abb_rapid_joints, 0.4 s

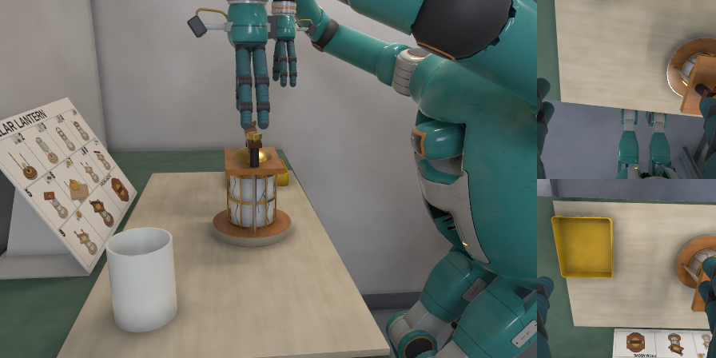R joints 108 90 -48 111 -65 113 145, 406 -297 318, 1 0 -100, 0 100 0, 126, tips 0 -75 146, 12 74 147, -12 74 147. L joints 123 52 -66 75 -78 109 -36, 552 131 306, 0 0 -100, 0 -100 0, 126, tips 0 75 145, 12 -74 147, -12 -74 147. Torso joints 409. Base. Camera 636 751 403, -18 -93 -31, -98 18 1
T_ROB_R: MoveAbsJ [108.1,89.7,-47.8,111.2,-64.6,113.0,144.9], vmax, fine, tool0;
T_ROB_R: g_MoveTo 126.1;
T_ROB_R: Set_thumb [0.0,-74.9,145.6];
T_ROB_R: Set_index [11.5,73.6,146.7];
T_ROB_R: Set_middle [-11.5,73.6,146.7];
T_ROB_L: MoveAbsJ [123.4,51.7,-65.9,75.1,-77.6,109.1,-35.5], vmax, fine, tool0;
T_ROB_L: g_MoveTo 126.1;
T_ROB_L: Set_thumb [0.0,75.1,145.4];
T_ROB_L: Set_index [11.5,-74.0,146.6];
T_ROB_L: Set_middle [-11.5,-74.0,146.6];
Set_torso [408.8];
Set_base [0.0,0.0,0.0];

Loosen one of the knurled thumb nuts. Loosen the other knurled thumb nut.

T_ROB_R: MoveAbsJ [108.5,89.6,-47.7,111.6,-64.3,113.1,145.7], vmax, fine, tool0;
T_ROB_L: MoveAbsJ [123.4,52.3,-65.7,75.9,-77.4,109.1,-35.3], vmax, fine, tool0;
Set_base [30.7,-37.8,-3.8];
